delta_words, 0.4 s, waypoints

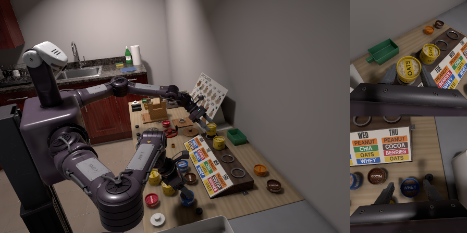R 0 657 665, 49 86 12, 23 0 -97, 71. L 148 615 1067, 65 64 -41, -53 0 -85, 54. Base. Camera 735, -3 45 89, 100 7 0

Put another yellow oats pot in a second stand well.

R left 3 down 6 near 3 tipaway 0 L right 3 down 6 away 2 ccw 1 close 3 B500500500
